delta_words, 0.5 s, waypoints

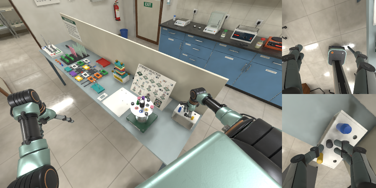R 352 758 494, 1 100 5, 11 -6 99, 24, tips 0 -22 145, 12 20 147, -12 20 147. L -459 586 293, 0 100 0, 87 0 49, 126, tips 0 75 145, 12 -74 147, -12 -74 147. Base. Head -29 47. Camera 908, 0 74 67, 100 0 0

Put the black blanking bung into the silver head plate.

R left 1 down 16 tipaway 0 close 1t500502500i500498500m500498500 L right 0 tipaway 0 B500500500 E499500
